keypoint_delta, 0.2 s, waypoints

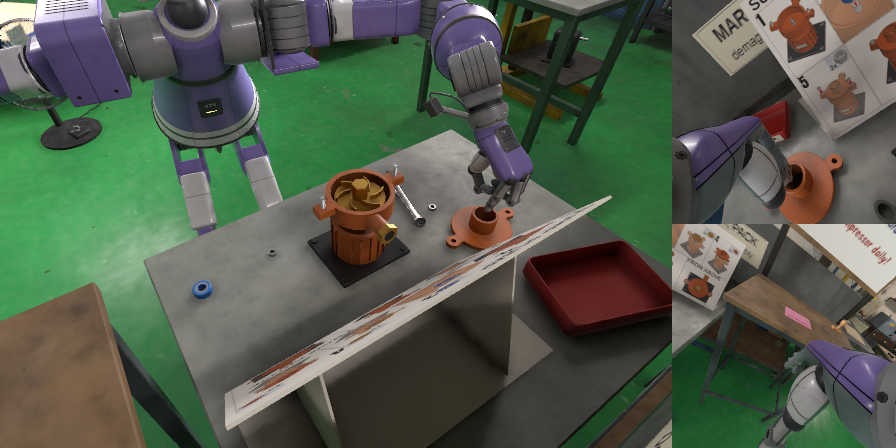R -568 333 357, 0 100 0, 36 0 -93, 96, tips 15 -12 123, 21 106 124, 4 106 125, -13 107 122. L 255 484 521, 0 100 0, -55 0 84, 0, tips 24 -46 83, 17 -51 125, 6 -43 79, -10 -40 69. Base. Camera 550, -1 71 70, 100 2 0

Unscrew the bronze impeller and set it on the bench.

R500500500 L500494500500500500500500500t497502498i501503499m501500495r500500498 B500500500
